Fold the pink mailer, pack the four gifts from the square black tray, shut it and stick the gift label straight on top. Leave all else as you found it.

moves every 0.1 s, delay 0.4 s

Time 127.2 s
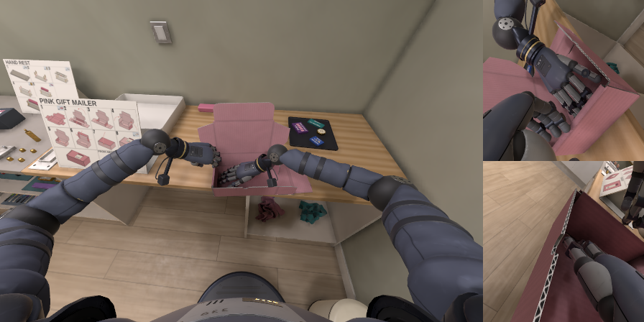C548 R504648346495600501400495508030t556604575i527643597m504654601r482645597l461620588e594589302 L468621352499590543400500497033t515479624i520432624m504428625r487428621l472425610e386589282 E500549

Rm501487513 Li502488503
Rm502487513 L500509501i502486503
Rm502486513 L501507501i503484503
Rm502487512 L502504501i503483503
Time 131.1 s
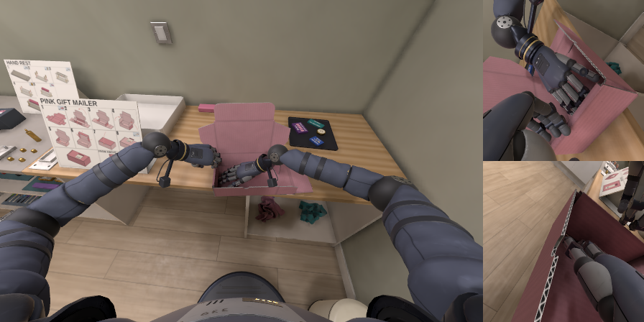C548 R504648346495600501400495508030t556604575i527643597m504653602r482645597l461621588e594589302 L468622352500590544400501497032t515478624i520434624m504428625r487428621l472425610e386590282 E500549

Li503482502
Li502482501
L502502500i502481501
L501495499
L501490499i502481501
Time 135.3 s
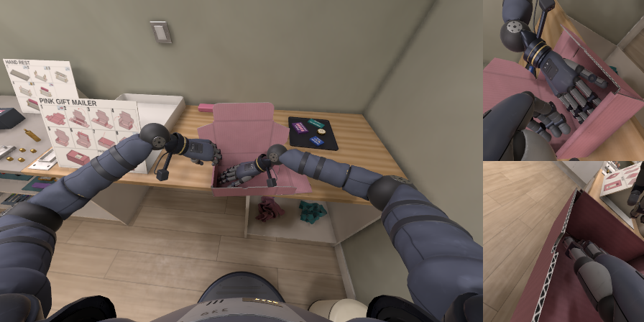C549 R503648346495600501400495508030t556604575i527643597m504655600r482645597l461621588e594589302 L468616351501594534400503497034t515478624i521431625m505428625r487428621l472425610e387587284 E500549

Rm501482517
hold
hold
Rm501481517 Lt503499501i500496501
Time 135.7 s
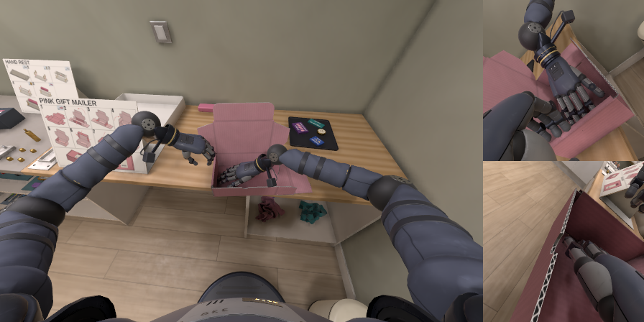C549 R503648345495600501400495508030t556604575i527643597m504654601r482645597l461621588e594589301 L464615350510599511401510496035t515478624i521429625m505428625r487428621l472425610e388586286 E500549

Lt524488499i501484501m499489503r500496501
L500501501t546467488i503455492m499465503r499483502l498493499
Rl500500499 Lt548448471i504441479m500435489r497451494l494478495
Lt525438458i504449473m500435477r495438479l490464486
Rl500500499 Lt497447459i502475483m501456475r496450475l491465482
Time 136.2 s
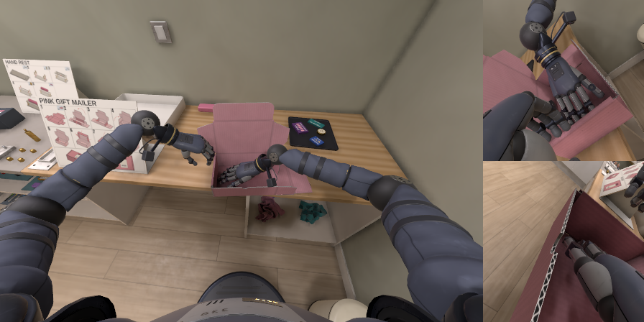C549 R503648346495600501400495508030t556604575i527643597m504654601r482645597l461621587e594589302 L464615350509599511401510495037t522476625i522423626m504426626r487427622l472425610e388586286 E500549

Rl499503496 Lt486467475i501492492l494475482
Rm501481517 Lt489487491i501495495m500494493r499491491l498488489
Lt494495498r500497497l499494494
L498506500499500498500t496499500l500497497
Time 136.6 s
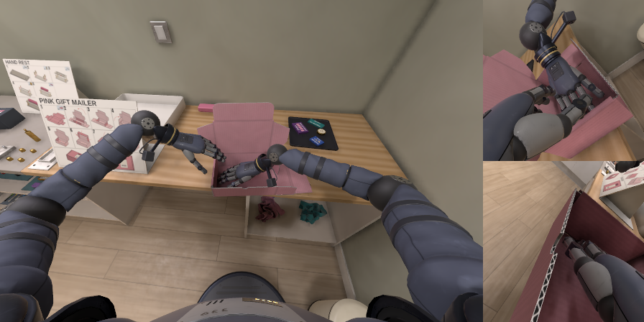C549 R503648346495600501400495508030t556604575i527643597m504654602r482645597l461619590e594589302 L464615350509599511401510495038t569411584i526361602m504353609r483364606l463391598e388586286 E500549

L495516498497500494500e496505491
L491526497495500491500t496499500l500499499
L490532497494501490500t493497500l500500499
L491532497495501490500t499499500
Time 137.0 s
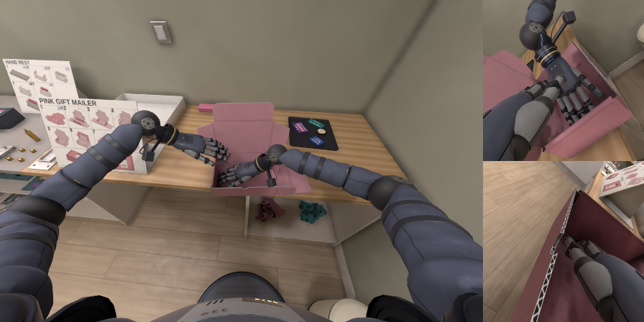C549 R503648346495600501400495508030t556604575i527643597m504654602r482645597l461620588e594589302 L464616350510599511401511495030t557397574i527356597m504347602r482355597l460377586e388587286 E500549

L495527498497500493500t498499500
L497520499498500497500t501500500
Rm500480517 L499515500t502501500
L500512501
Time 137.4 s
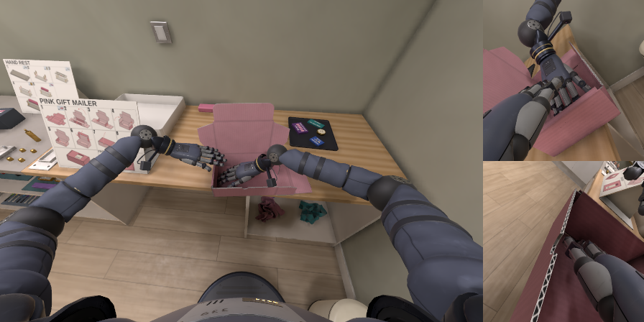C549 R503648346495600501400495508030t556604575i527643597m504654602r482645597l461620588e594589302 L460628348524597503403525495028t553395574i527356597m504347602r482355598l460377585e388592280 E500549

L500512501
L500512501
L500513501t501500500
L500514500t501500500
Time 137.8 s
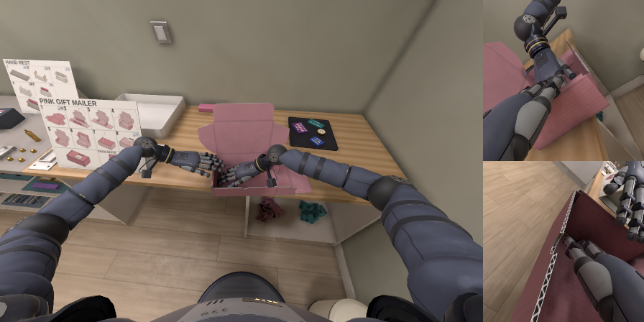C549 R503648346495600501400495508030t556604575i527643597m504653602r482645597l461621588e594589302 L460635348527596502404527495029t556396574i527356597m504347602r482355598l460377585e389595279 E500549

Rm501481516 L500514500l500503504
L499514500t499500500l500504505
L499513500498500502500t501500500i499503504l500504506
Lt499500500i499504505l500505507
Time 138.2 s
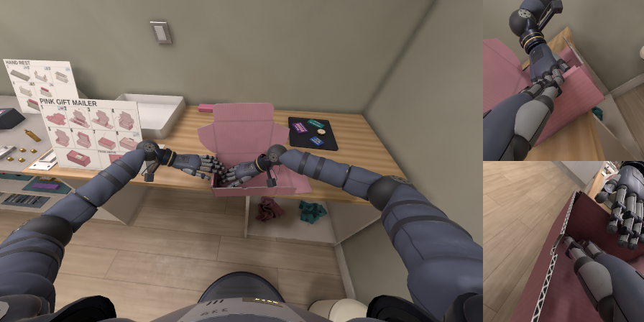C548 R503648346495600501400495508029t556604575i527643597m504653602r482645597l461621588e594589302 L460639348528596503404529495030t557396574i527354595m504347602r482355597l460374581e390597279 E500549

Rm502481517 Li500505506l500506508
L498508500i500506506r501502503l500507508
L498504500i500505506l500507509
Rm502481517 L498500500i500504504l500508509
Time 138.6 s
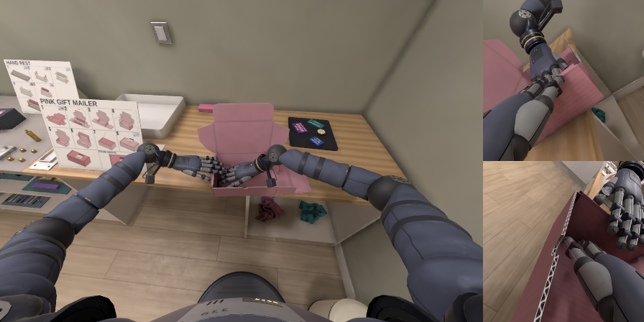C548 R503648346495600501400495508029t556604575i527643597m503653602r482645597l461621588e594589302 L460640349531595504405531495031t556396574i527353592m504347602r482354596l460373580e390598278 E500549

Rm502481517 L498497500i500504504r501503503
L498496500i500502502
Rm502480518 Li500498499r500500499
Li500497497r499498498
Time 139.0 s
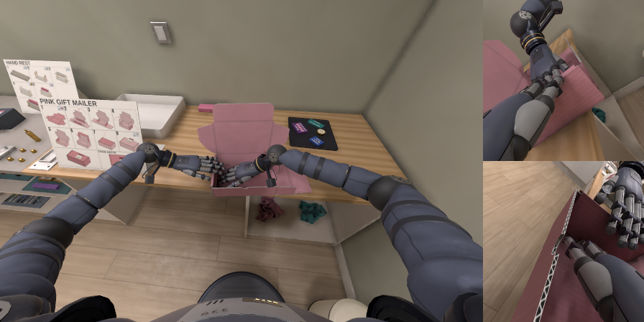C548 R503648346495600501400495508030t556604575i527643597m504654601r482645597l461621588e594589302 L460638348530595503405530495029t555396574i526358598m504347602r482355597l460375583e389598278 E500549

Ll501504504
hold
R503507500499498494500 L499503501
R502503504499496494500 L498506501l501503503
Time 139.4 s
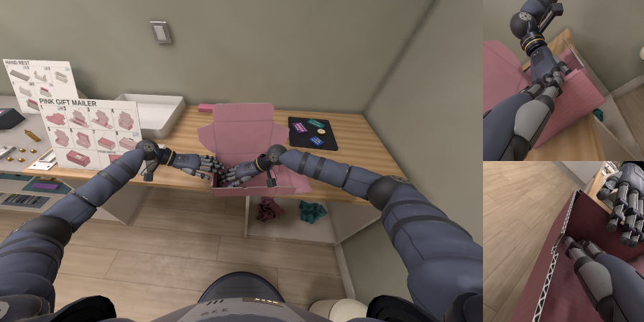C549 R503648346495600501400495508030t556604575i527643597m505654601r482645597l461621588e594589302 L460637348528596502404528495029t555396574i526357598m504347602r483356598l459378586e389597278 E500549

R501500506498495495500 L498508501
R501499506498496495500 L498508501
R500500504m500482514 L498507500
R500502502499499496500m500483513 L498506500
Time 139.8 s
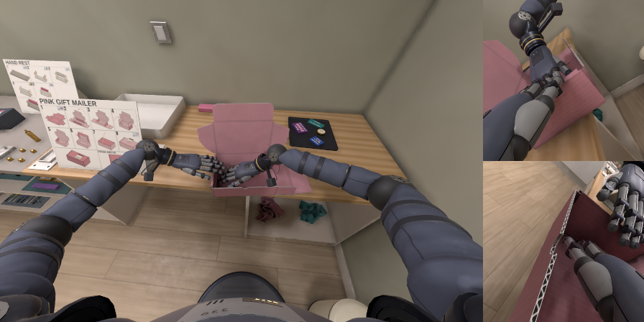C549 R503647346495600501400495505029t556604575i527643597m505652604r482645597l461621588e593589302 L460637348528596502404528495029t555396574i526357597m504347602r482355598l460378586e389597279 E500549

R500504501m499486511 L498506500r500499499
R500504501m498487510 L499507500
Rm498489508 L498508500r500501500
R501506500m498491507 L498510500l500506507
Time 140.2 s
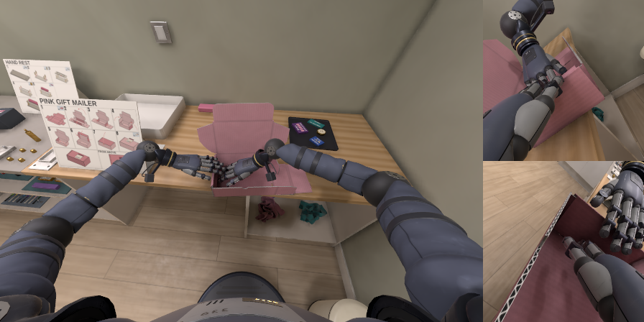C549 R502645348497600500400497502026t556604575i527643597m506646610r482645597l461621588e590588304 L460638348529596503404529495029t555396574i526357597m504347602r482355597l460376583e390597278 E500549

R501506501m498493505 L498512500
R501506501m497495504 L498513500
Rm497496503 L498513500i501501502r500501501l501508509e500499502
Rm497497502 Ll501509510
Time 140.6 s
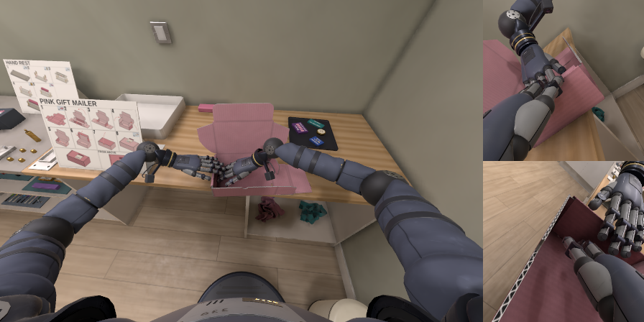C548 R501645348497600500400497501025t556604575i527643597m506644611r482645597l461621588e590588305 L460639348529596504404529496029t555396574i526356596m504347602r482355597l460375582e390598278 E500549

Rm497498502 L497512500
Rm497500501 Lr501501502l500510511
Rm497501500
Rm497503497 Ll500510511
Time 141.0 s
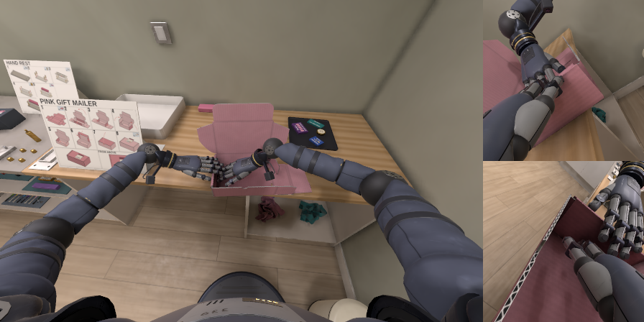C548 R501645348497600500400497501025t556604575i527643597m505645610r482645597l461621588e589588305 L460640349530595504405531496030t555396574i527354594m504347602r482355597l460374581e390598278 E500549

Rm497504496 Li500504504r500499500l501511512
Rm497504495 Li500504505l501512512
Rm497505495 Li500504505
Rm497504495 Lt499500500i500504504r500502502
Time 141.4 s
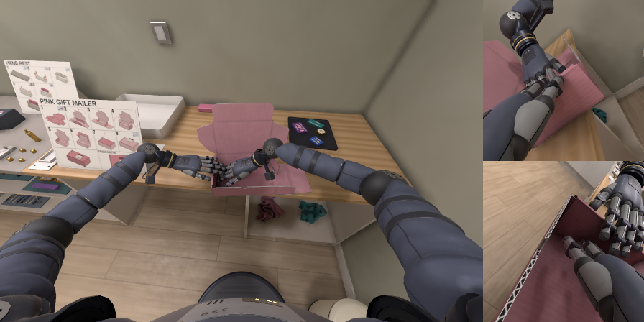C548 R501645348497600500400497501027t556604575i527643597m505647608r482645597l460621588e589588305 L460639349531595505405531496030t555396574i527354594m504347602r483355598l460375583e389598279 E500549

Li500504504r500503503l501512512
Rm498503496 Lt501500500r500502502
Rm498504496 Lt502500500i500502503r500500499
R500504502m498503496 L497511498r500499499
R502506502m498504496 L497509498t499500500i500502502
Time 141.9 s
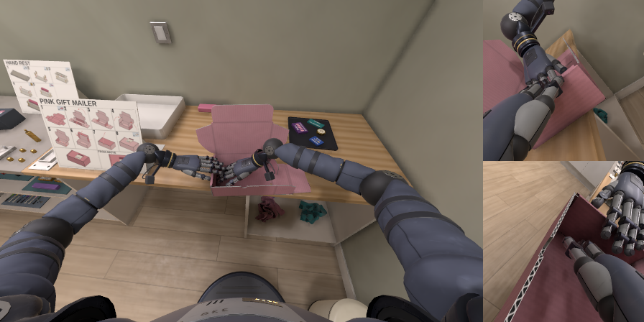C548 R502646348498600500400498501028t556604575i527643597m504650605r482645597l460621588e589588305 L460639349531595505405531496029t555396574i527357598m504347602r482355597l460376584e389598278 E500549

R503507501m498504495 L498507499t499500500i501502502l501512511
R502507501 L498505499
R501507501 L497502499i501500500
R500508501m498500500 L497501499i500498498
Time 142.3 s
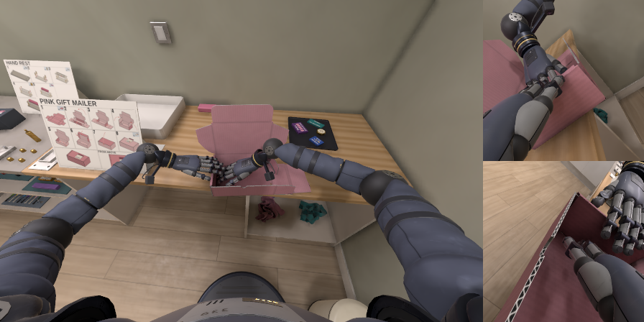C548 R502646348498600500400498501029t556604575i527643597m504652603r482645597l460621588e589588305 L460639349531595505405531496029t557396574i526357598m504347602r482355597l460377585e389598278 E500549

R500508501i500501500m498498503 L498500500l502509508
R501508501 L498499500
Ri500499502m498496506 Ll503507506
Ri500497503m498497504
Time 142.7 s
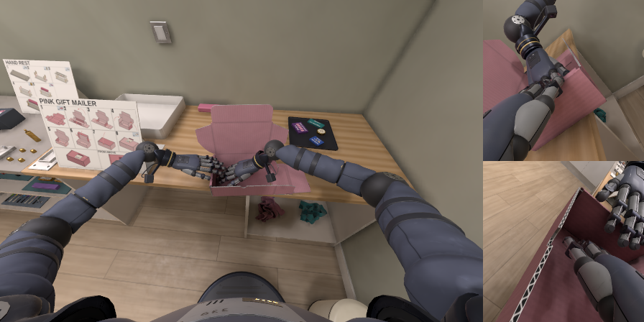C549 R503648348498600500400498501032t556604575i527644596m504657597r482646596l460621587e590589304 L460638348529596504405530495028t556396574i527359599m504347602r482355597l459381589e389597278 E500549

Rm498494507 Li500500499l502505504
Ri500497503m499493508r500497504l500500499 Ll502503503
Rm499493508r500497504 L499502500l502502502
Ri500498503m499492508r500497504l500500499 L499495500l502501501
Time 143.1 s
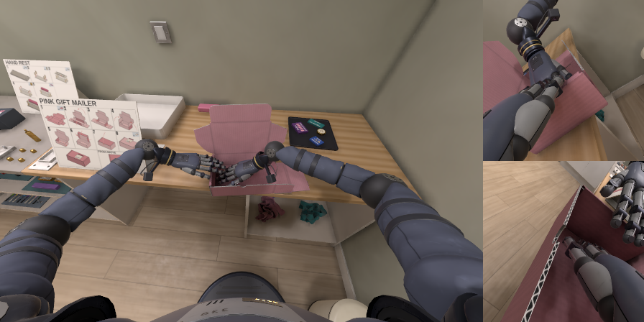C549 R503649348496600500400496501033t556604575i527646595m504659596r482647595l460621587e590589303 L460636348528596503404528495029t556396574i527357598m504347602r482355597l461384592e388596279 E500549

Rm498492509l499503496 L499487500l501500500
Rm498491509 L500480501499500502500l500498499
Ri500499501m498494505 L504476503499499504500l498493494
Ri500498501m498491508r500499501 L511471506499498509500
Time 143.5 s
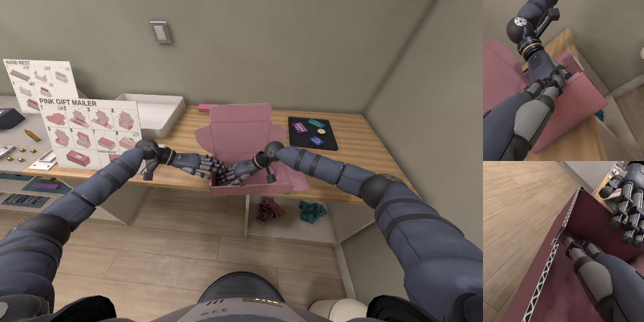C549 R502648348496600501400496501031t556604575i527644596m504656599r482645597l461620589e590589303 L460636348528596503404528495029t556396574i527357597m504347602r482355597l461384592e389596279 E500549

Ri500499500m498492507 L516468508499498513500l499496495
Rm498494505r500499501 L518469508499499514500l499499498
Ri499498502m498496504 L516475507499499513500l499499498
Rm498494506 L509486505499499508500l500499499
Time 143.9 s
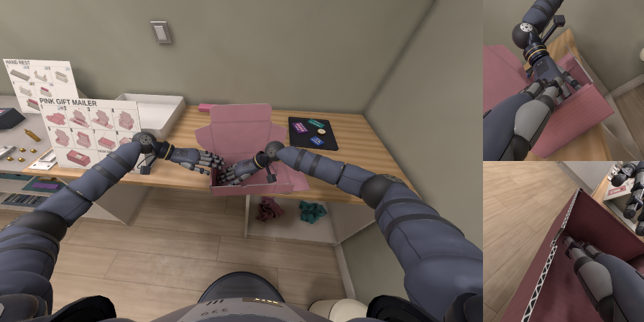C549 R502648348495600501400495501031t556604575i527643597m504656599r482644598l460620588e591590303 L461627348523597501403523494029t556396574i527357597m504347602r482355597l461380589e388591283 E500549

Ri499498503m498493508 L503496502
Rm499492509
Rr500497503
Rm499492510 Li499500501
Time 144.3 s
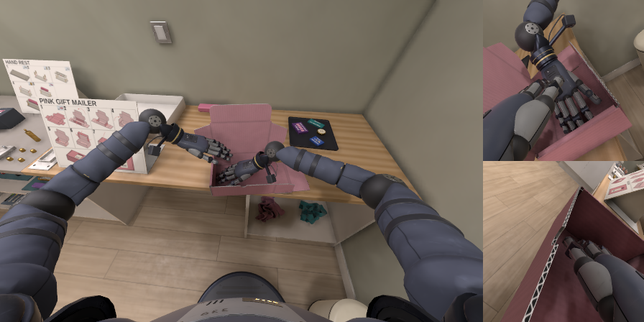C549 R502649348496600500400496501031t556604575i527644596m504656597r482646597l460621588e590589303 L467615351504600501400504492029t556396574i527357597m504347602r482355597l460378585e393584292 E500549

Rm499491510l500502497 Lt512510505i498505506m500503503r500501501
Rm499491510 Lt523535523i496517517m500514513r501507507l501502502
Rm499491510 Lt512565540i496527522m500526518r503517514l503505506
Rm499491511 Lt476587545i496527519m500534517r504528519l507511512
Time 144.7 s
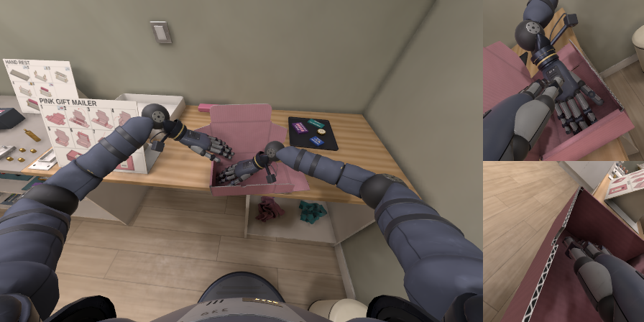C549 R502649348496600501400496501031t556604575i527644597m504656598r482645597l460621588e590589303 L467615351503600500400503491029t556396574i527357597m504347602r482355597l460377585e393584292 E500549

Rm499490511r500498503 Lt445583530i498519511m500530512r504529516l509513512
Rm499490511 Lt449551512i499512506m500519506l508513511
Rm499489513 Lt471528498m500511502r501510504
Rm499489513r500498502 Lt487511497m500505500
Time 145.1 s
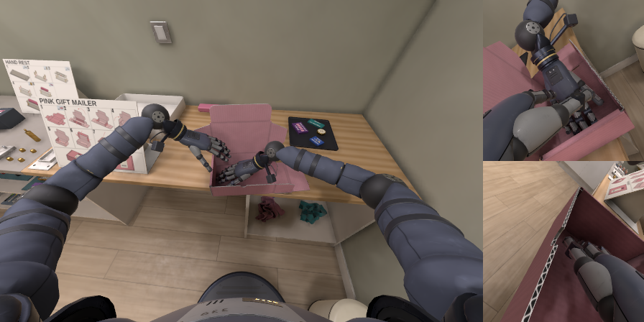C549 R502648348496600501400496501031t556604575i527643597m504656598r482645597l461621588e590589303 L467615351503600500400503491054t576441604i523377616m504367618r484367608l462380589e393584292 E500549

Rm499487514 Lt493506498r500502501
Rm499486514
Ri500499501m499485514
Rm499487513
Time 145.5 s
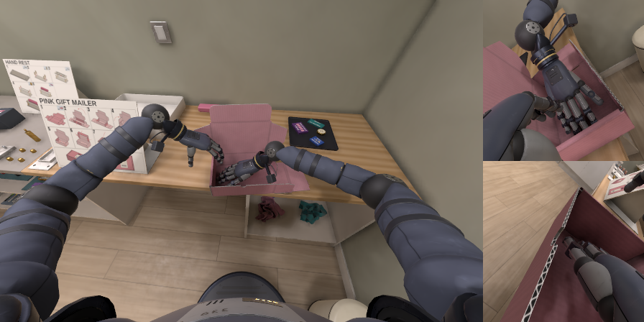C549 R502648348495600501400495501031t556604575i527643597m504656599r483645598l461621588e590589303 L467615351503600500400503491096t520510624i521394624m504394625r487392621l471398603e393584292 E500549

Rr500499501 Lt500497501i500507502m500503500r500503500l500504502
R504503500i499500500m499487513r499499500 Lt500489501i500516501m500512500r500512500l500511505
R504496500r499500500 Lt500489501i500515501m500512500
R506488501499500495500i500501499m499487513 Lt499487500i500511500m500512500r500511500
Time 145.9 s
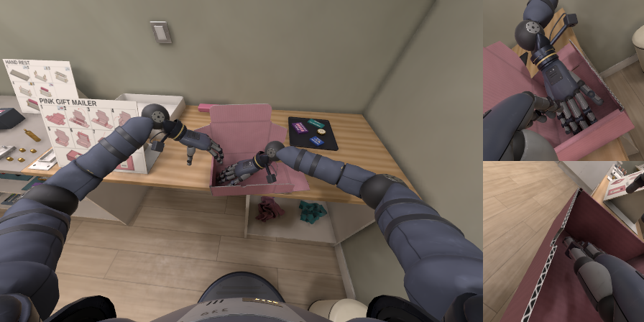C549 R502648348495600501400495501030t556604575i527642598m504655600r483644599l461621588e591589303 L467615351503600500400503491096t515512623i521394624m504394625r487393622l472399604e393584292 E500549

R511482501m499489510r500501499 Lt499494500m500505500r500504500
R526474503500499497500r501501499e518481500 L501500500t500495500m500505500r500504500
R541466506500498498500m501503497e528477495 L504500500t500496500m500501500r500505500
R547466503m501509492e532480489 L512500499500500501500t501489500i500505500m500502500e504498504
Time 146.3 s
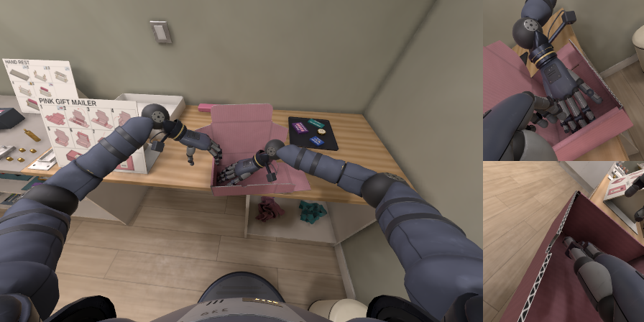C549 R503645348497600500400497501027t556604575i526643598m504648608r482644598l461621588e591588303 L467615351503600500400503491077t515500624i521410625m504406625r488405622l473410609e393584292 E500549

R545470496499501500500m501510491e533484483 L521500499t500498500i499500500e509498509
R543475485500506502500m500507493e540486473 L529501498500500502500t500501500i500499500m500502500
R543478474500512503500m500504496 L535502497500500502500
R544480463501518504500 L537502495
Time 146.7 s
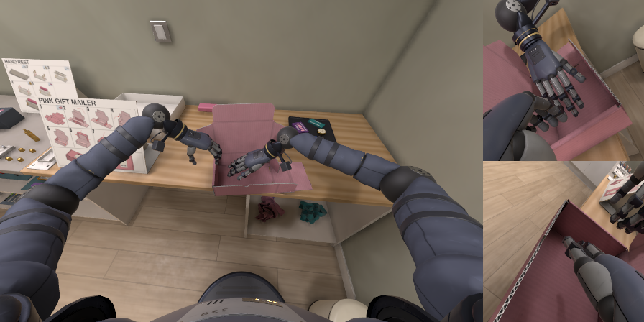C549 R518632349500600500400500499026t556604575i527643597m504646609r483645597l461621588e602579301 L469615351503600500400503491066t515493624i521413626m504410625r488411622l473410609e394584293 E500549

R544481457501522505500 L537502493500500501500
R542484455501524506500 L535505490
R538486458501523506500 L534509487501499500500
R529489466500518504500 L533517483501498500500
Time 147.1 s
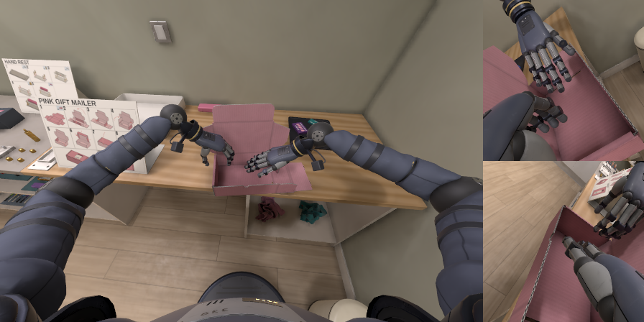C549 R537623339496600502401495516030t556604575i527643597m504654602r483645597l461621588e621574284 L483616350501600500400501491066t515493624i521413626m504412625r488412622l473410609e402585298 E500549

R520491476500512503500 L532523481500497500500
R511495488500506502500 L525526482
L517525485
L508524488
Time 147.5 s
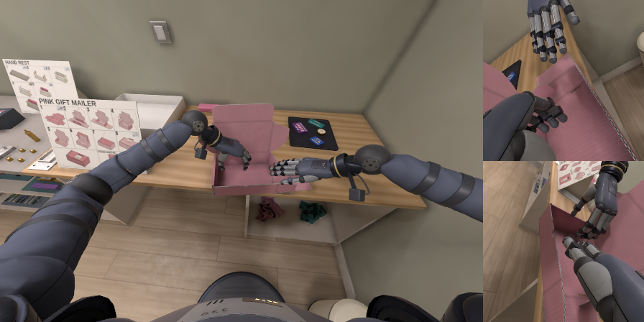C549 R552616322489599506412487546030t556604575i527643597m504654602r483645597l461621588e637563256 L498620345500600500401500490066t515494624i521413626m504412625r488412622l473410609e410588302 E500549

L502521491
L499514492
L500507492
L499502492
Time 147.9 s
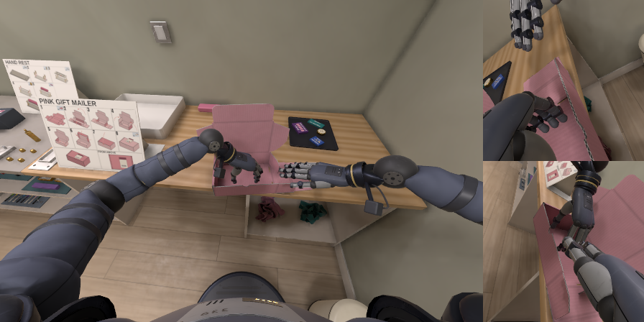C549 R555615319487599507415485551030t556604575i527643597m504654602r483645597l461621588e639559250 L506629338499600500401499488066t515494624i521413626m504412625r488412622l473410609e413593301 E500549

L498501492500501500500
L497501491500503500500
L496500489500506500500
L496500490500506500500i500500499
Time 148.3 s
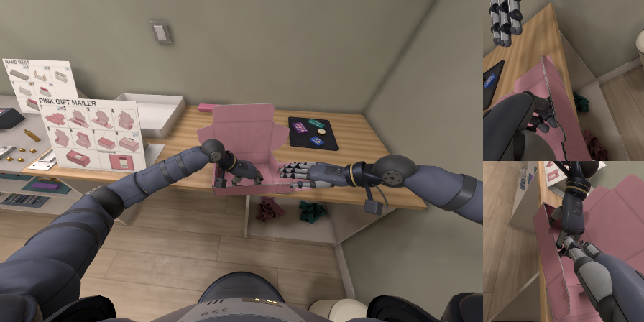C549 R555615319488599507415486551030t556604575i527643597m504654602r483645597l461621588e639559250 L506635334500600500401500488066t515494624i521413626m504412625r488412622l473410609e412597298 E500549

L496500493500505500500
L498500497500504500500
L499500502
L498501509
